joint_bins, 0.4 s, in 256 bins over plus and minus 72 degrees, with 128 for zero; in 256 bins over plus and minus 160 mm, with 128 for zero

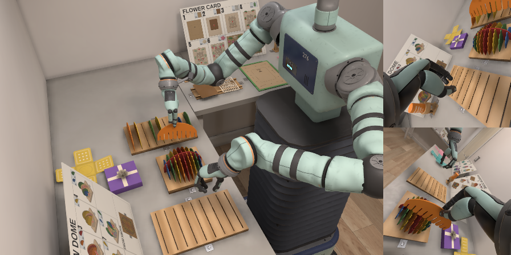R joints 45 15 -10 96 94 -115 7, 505 -55 193, 3 11 -99, 31 94 11, 0, tips 13 34 104, 14 44 106, 5 37 55. L joints 63 77 -66 117 79 -56 50, 486 227 170, 0 0 -100, -88 47 0, 13, tips 13 -26 104, 18 -52 105, 3 -52 105. Torso joints 282. Base. Camera 721 828 972, -22 -72 -66, -94 33 -4

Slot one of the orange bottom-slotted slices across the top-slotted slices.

133 125 124 115 134 129 112 0 128 128 128 128 128 128 128 128 128 128 128 128 128 128 128 128 43 128 128 128 128 128 128 128 128 128 128 128 128 128
